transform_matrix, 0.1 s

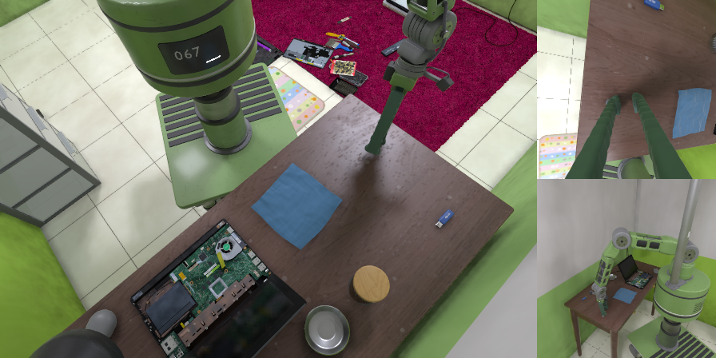R 418 398 29, 22 -24 -95, 63 -71 33, 31. Camera 807 23 803, -44 6 -89, 30 95 -9
matrix: 0.750 0.625 0.216 0.418 0.661 -0.709 -0.244 0.398 0.000 0.326 -0.945 0.029; gripper: 0.031

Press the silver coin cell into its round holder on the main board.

matrix: 0.751 0.627 0.207 0.395 0.661 -0.714 -0.231 0.423 0.003 0.310 -0.951 0.025; gripper: 0.034
